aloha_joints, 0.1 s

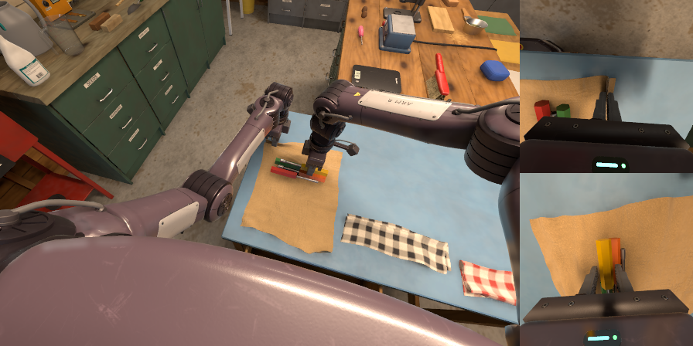R joints 90 9 -115 69 -66 8 65, 538 -46 916, 0 0 -100, -100 5 0, 31. L joints 39 -8 -9 54 -1 -93 -79, 628 100 895, 0 0 -100, 100 -4 0, 3. Torso joints 823. Base. Camera 122 18 1518, 50 14 -86, 27 -96 0
[0.682, -0.140, -0.164, 0.934, -0.020, -1.629, -1.375, 0.02, 1.563, 0.155, -2.012, 1.205, -1.152, 0.144, 1.136, 0.28, 0.823, 0.000, 0.000, 0.000]

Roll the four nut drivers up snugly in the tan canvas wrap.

[0.680, -0.139, -0.163, 0.931, -0.021, -1.621, -1.376, 0.00, 1.563, 0.155, -2.012, 1.204, -1.153, 0.146, 1.135, 0.28, 0.823, 0.000, 0.000, 0.000]
